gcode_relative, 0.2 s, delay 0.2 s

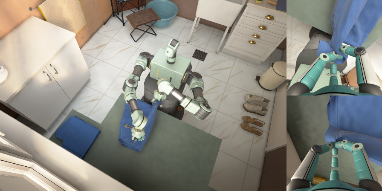R 640 37 949, 19 0 -98, -90 41 -18, 2, tips 0 -4 146, 9 5 140, -9 8 148. L 332 44 1011, 0 -11 -99, 85 -53 6, 17, tips 0 16 143, -18 9 134, -10 -9 141. Base. Camera 931 237 2183, -44 -23 -87, -47 88 0

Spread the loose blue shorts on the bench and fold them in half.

T1 G91 G1 X1.0 Y-3.9 Z-4.3 A-0.1 B-0.4 C0.5 S29.6
T2 G91 G1 X-0.4 Y-2.9 Z-7.5 A0.0 B0.1 C0.5 S17.6
